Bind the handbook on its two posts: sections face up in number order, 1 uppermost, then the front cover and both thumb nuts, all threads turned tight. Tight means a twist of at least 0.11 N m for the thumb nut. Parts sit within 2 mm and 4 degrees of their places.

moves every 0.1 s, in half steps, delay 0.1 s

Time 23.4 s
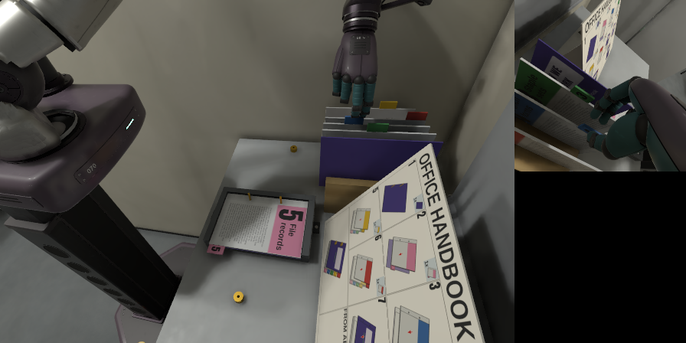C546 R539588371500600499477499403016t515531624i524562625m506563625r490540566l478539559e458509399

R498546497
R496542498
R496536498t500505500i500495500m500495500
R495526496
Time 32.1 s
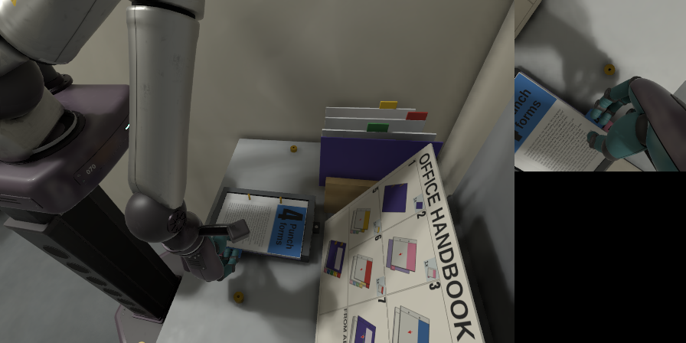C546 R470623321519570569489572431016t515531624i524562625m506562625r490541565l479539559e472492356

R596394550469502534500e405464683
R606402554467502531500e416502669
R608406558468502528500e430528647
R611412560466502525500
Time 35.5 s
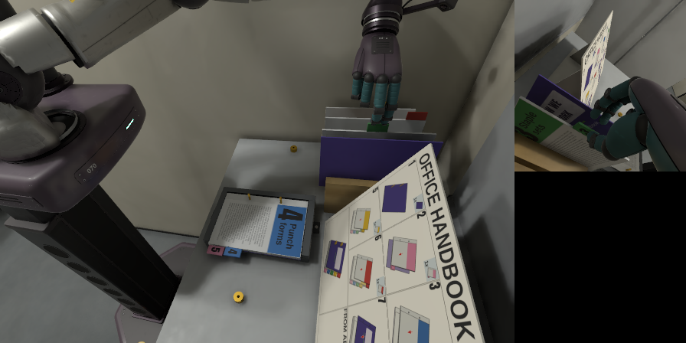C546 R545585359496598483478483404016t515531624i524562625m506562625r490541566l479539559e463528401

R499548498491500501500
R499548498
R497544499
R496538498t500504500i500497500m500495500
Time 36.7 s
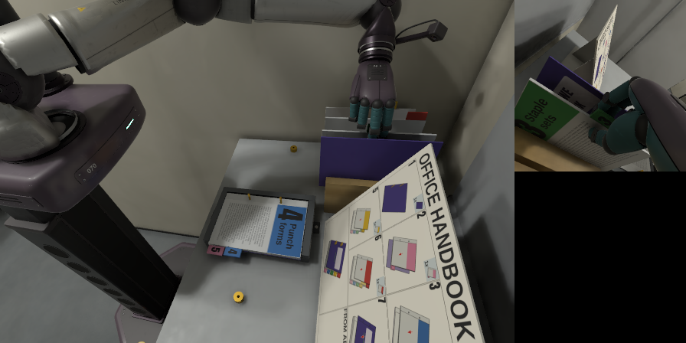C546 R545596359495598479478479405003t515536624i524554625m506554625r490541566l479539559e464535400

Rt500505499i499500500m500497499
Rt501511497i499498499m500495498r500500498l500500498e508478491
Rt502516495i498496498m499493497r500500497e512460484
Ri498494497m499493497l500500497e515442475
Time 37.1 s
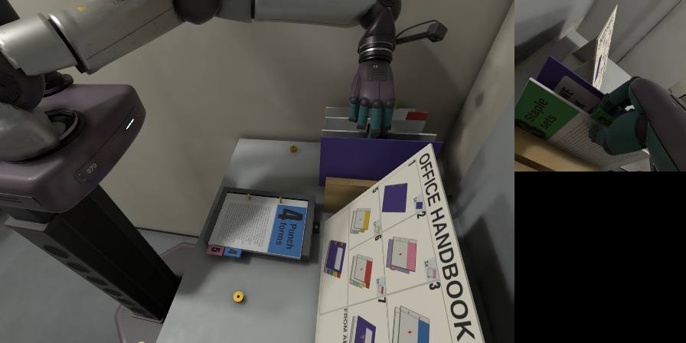C546 R545596359495598479478479405000t515538624i524553625m507553625r490541564l479539558e464534400

Rr500500497e514446473
Rm500492497r500500497l501501498e518446467
Rl501501498e518452464
Rt501513495r500500497l500501498e520452458
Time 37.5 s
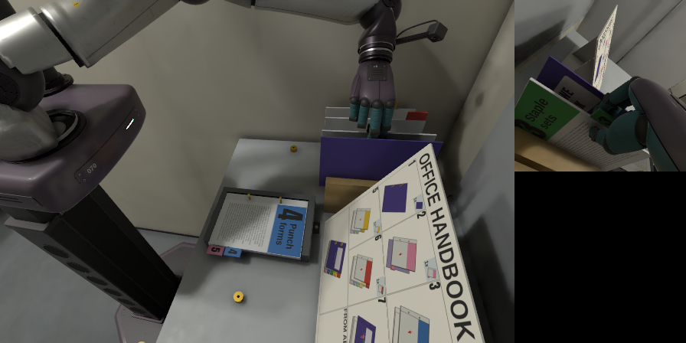C546 R545596359495598479478479405000t515538624i523553625m506553625r490541561l479540555e466525396

Re521460457
Rm499493496r500501497l500500498e522464455
Re521468453
Rl500501498e522470450
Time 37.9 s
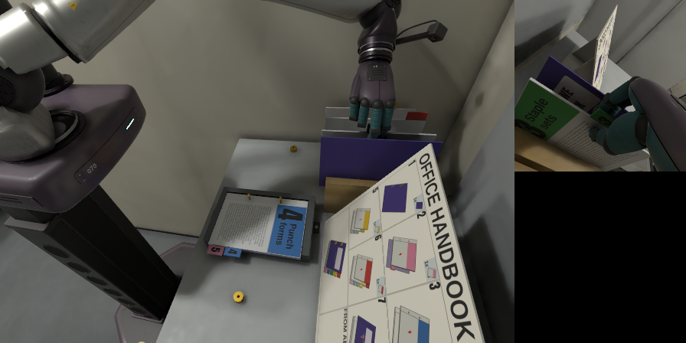C546 R545596359495598479478479405000t515538624i523553625m507553625r490541557l479541553e470516388

Ri500495498r499501499e522476450
Re523480447
Re523486447
hold
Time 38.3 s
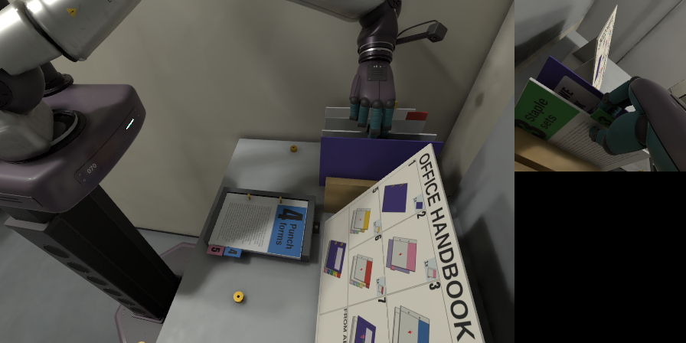C546 R545596359495598479478479405000t515538624i524553625m507553625r490542557l478542552e473512379

hold
hold
hold
hold
R493480500
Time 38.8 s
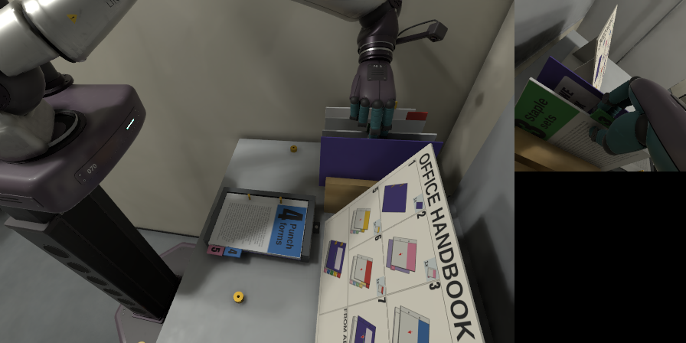C546 R545596359496598479478479405000t515538624i524553625m507553625r490542557l478542552e474511377

R484460500t501513496i498496499m499492496r500501499l500500499
R455434506504500502500
R420420514508502502500e451392496
R384430519515506505500e435372487
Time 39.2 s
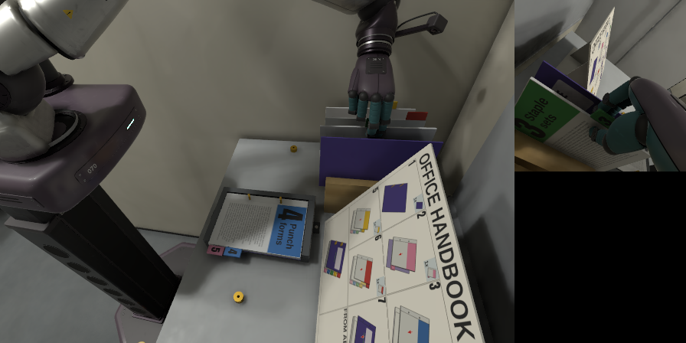C546 R543592359495598480478479405000t515538624i523553625m506553625r490543556l478542551e472506377

R358448522521508509500e427372478
R344470526527508510500e424382473
R337482526529508511500
R335490522536510509500
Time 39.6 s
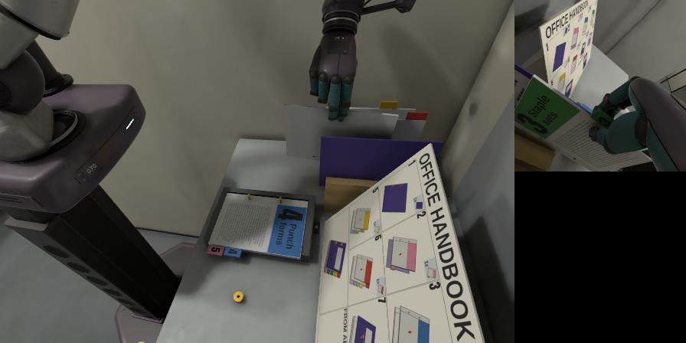C546 R524583363492599490476488404000t515538624i523554625m506552625r490543556l478542551e461485375

R335494515543510510500
R342500495556512509500
R351506471571512507500
R381518439583514503500
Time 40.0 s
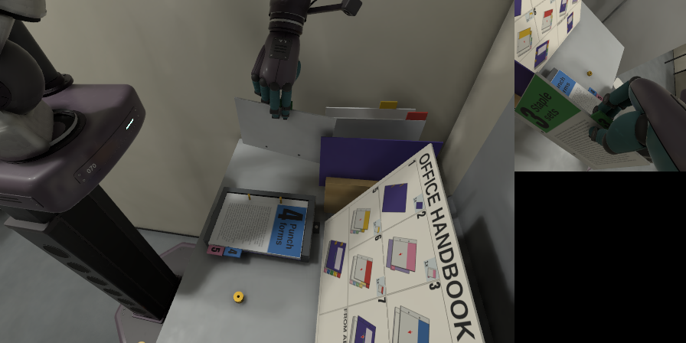C546 R494582367487598517470513405000t515538624i523554625m506552625r490543556l478542551e444465362

R414530416589514494500
R446544404587512486500
R465554400583510479500
R477564400576510472500
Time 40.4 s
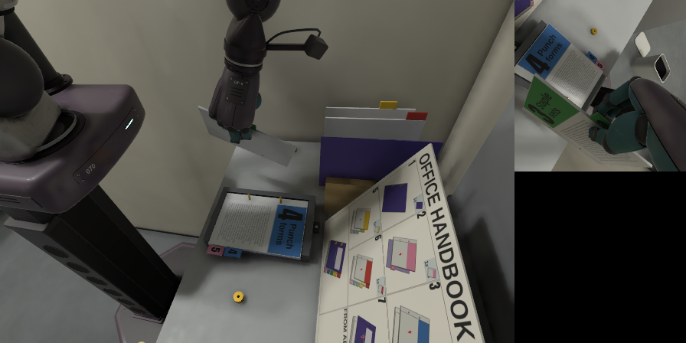C546 R481586358490582557465550421000t515538624i523554625m506551625r490543556l478542551e438460347

R481574400570510466500e543546348
R483584399566512462500e551570334
R486598397561514458500e548600308
R488608396555514456500t499514495
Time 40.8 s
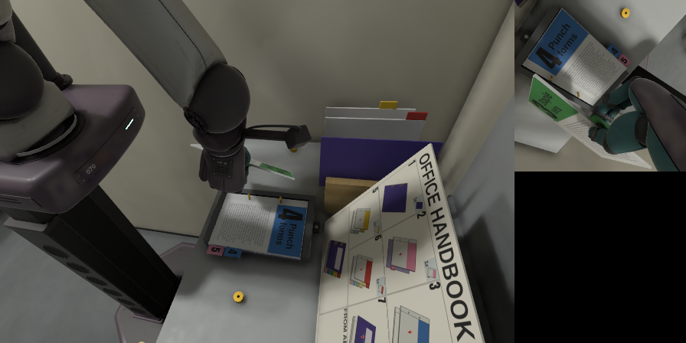C546 R479596344505552585473583451000t515538624i523553625m506551625r490543556l478542551e444465323

R492602407545514458500
R495586424533512465500
R497556451521508476500
R498530476
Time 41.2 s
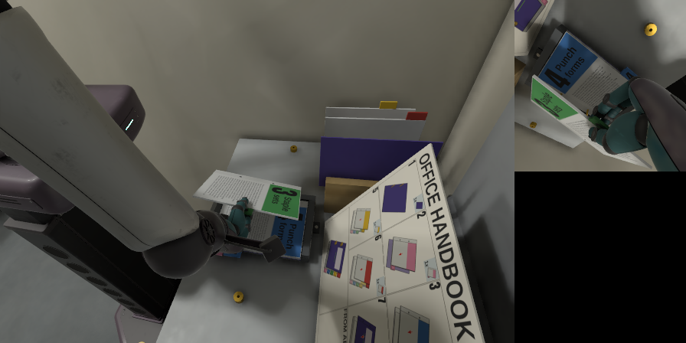C546 R478612328521523595492597478000t515538624i523553625m506551624r490543556l478542551e445489287

hold
hold
hold
hold
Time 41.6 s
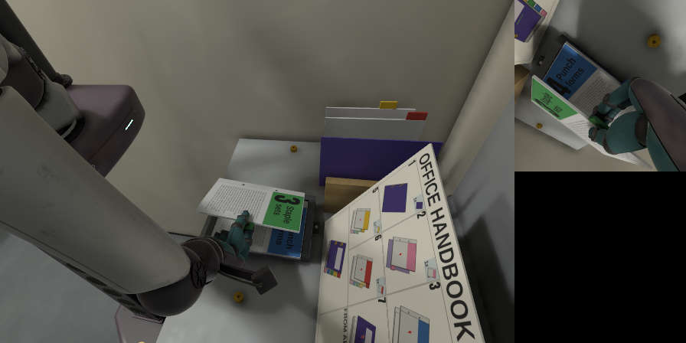C546 R478615326523519595495598481000t515538624i523553625m506551624r490543556l478542551e445491284

hold
hold
R499500503
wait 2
R499518505496500486500
R498534508493500476500
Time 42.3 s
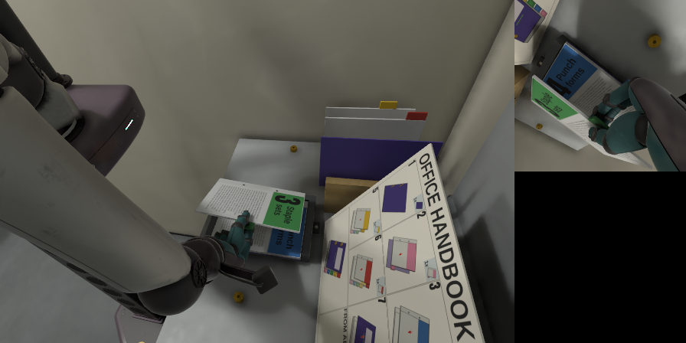C546 R478615326523519595497598481000t515538624i523553625m506551624r490543556l478542551e444492283

R497540506493500476500
R498532504
R498524501496500493500
R498518501495500499500
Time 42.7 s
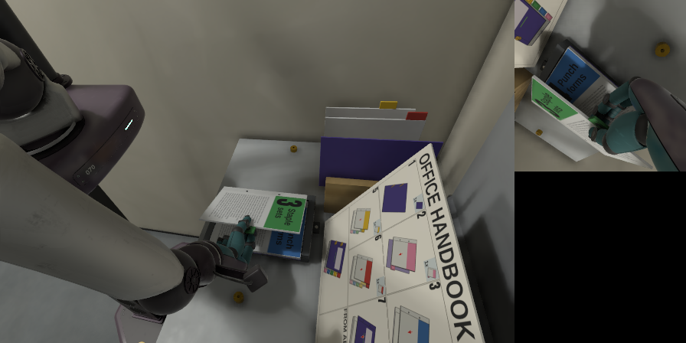C546 R478621327525520595507597478000t515538624i523553625m506551624r490543556l478542551e441499276

R499516498493500500500t498514495i500496498m499494497
R496514498492500502500
R496510498
hold
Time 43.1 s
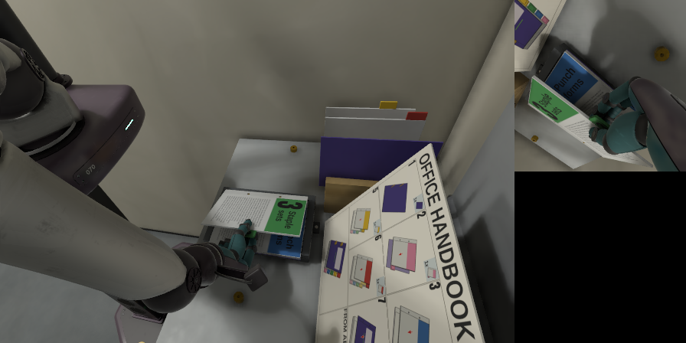C546 R478624326525524594506596474000t514538624i524553625m505551624r490543556l478542551e441500276

R497500499498500501500
hold
hold
R499512498494500501500
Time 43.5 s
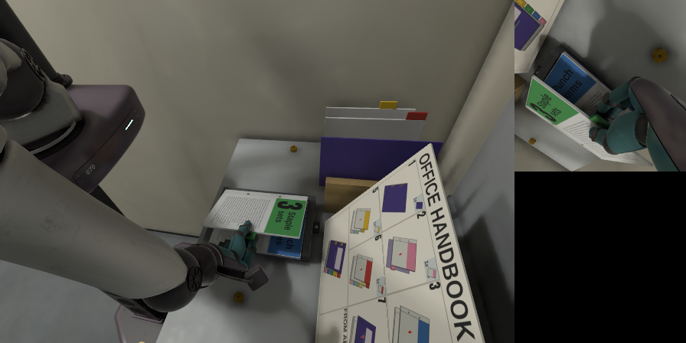C546 R478624326524524594506596473000t514538624i524553625m505551624r490543556l478542551e442499276

R499524494488500503500
R499534494481500504500
R498534497481500504500
R497530499480500505500
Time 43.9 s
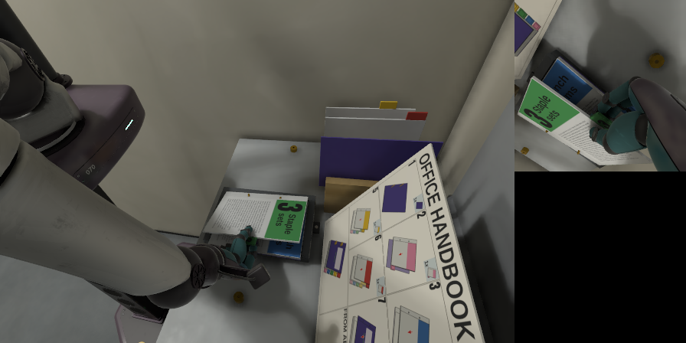C546 R478629325524532592504594466000t514538624i524554625m505552625r490543556l478542551e444501277

R496524500480500505500
R497516502479500503500
R497510502479500503500t499509497i499496499m500495498
R497502499477500504500t500503499i500498499m500498499
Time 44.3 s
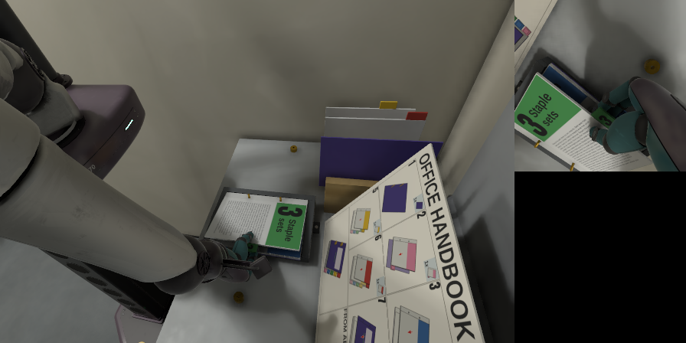C546 R478633325523543587502590456000t514539624i524555625m506552625r490543556l478542551e445501278

R495496496475500505500t500499500i500500499m500501500
R494494485474500506500t499496500i500502499m500503499
R491494477472500507500t499495500i500504500m500504499
R491496464472500507500t500493500i500507500m500509500r500498504l501498504
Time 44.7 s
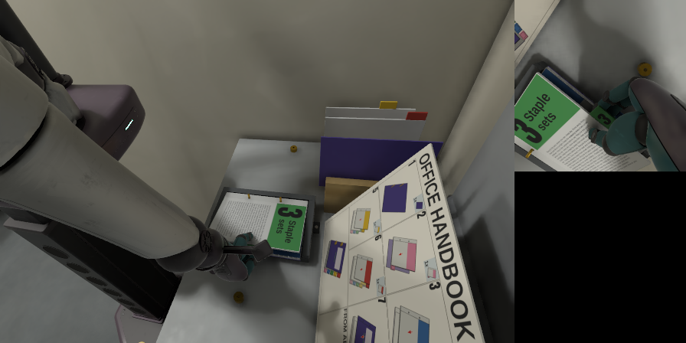C546 R477633323521555580499582443007t514535624i524558625m506556625r490543556l478542551e448496283

R490496462474500506500t501496500i500507500m500507500r500499504l500499503
R492498470481500504500i499505500r500498507l501498506
Rl500500503
R498500492496500500500i499500500m501500500r500500503l500500503
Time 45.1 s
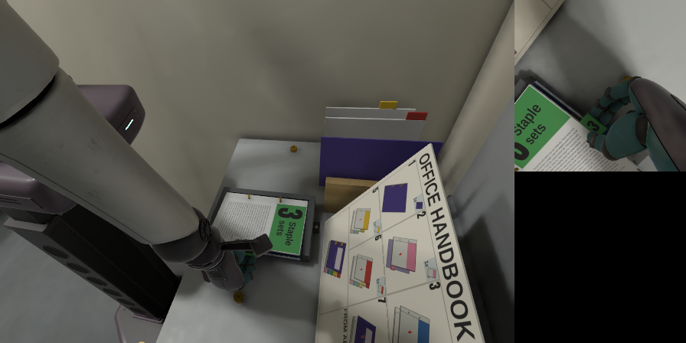C546 R476633318520565573497575434018t515531624i524565625m506563625r490540563l478539556e450492288

Ri500498500r500500502l500500502
Ri500497500r500500502
R498498501m500499500r500500502
R496498498t500499500i500501500m500501500l501500501
R495498491i500501500r500500501
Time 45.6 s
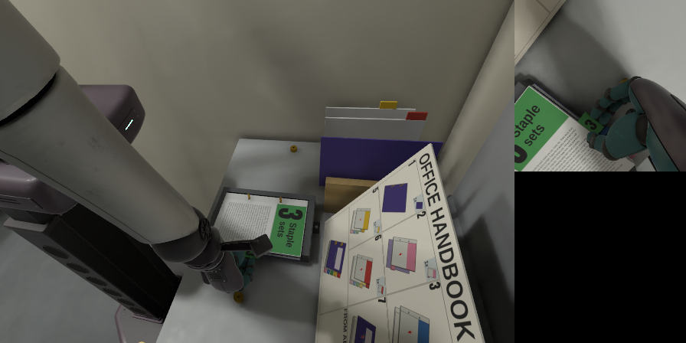C546 R476633317520566573497575434017t515531624i524563625m507563625r490541565l478539558e450492288

R494494485
R495486484
R499458491499500503500
R506420506499500505500
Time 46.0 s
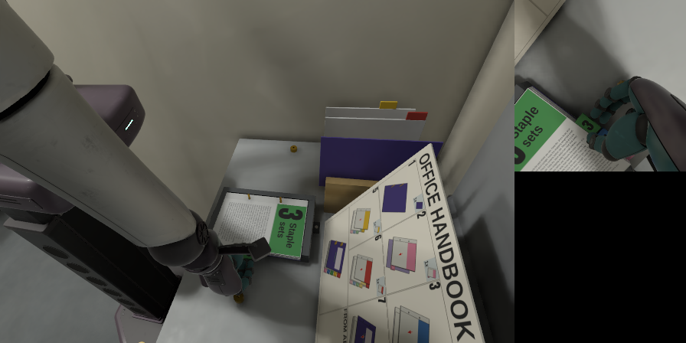C546 R475632315520566573497575434019t515530624i524564625m507564625r490541566l479539559e450490290

R522390522497500511500e526394677
R541380546497500518500e519398704
R557384562495498524500e507416702
R568392574494498525500
